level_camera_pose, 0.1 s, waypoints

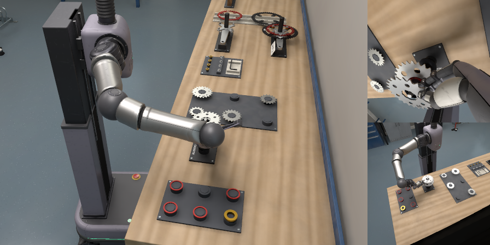R 79 773 957, -8 7 99, 1 100 -7, 0, tips 12 34 104, 21 42 105, 4 44 105, -8 36 47. Base. Camera 916, 0 62 79, 100 0 0
R520693489492507599501600493000t500500500i500500500m500500500r500500500 B500500500

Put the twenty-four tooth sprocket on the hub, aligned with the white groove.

R520695489493508599501600492000t503525487i496490496m500490495 B501500500
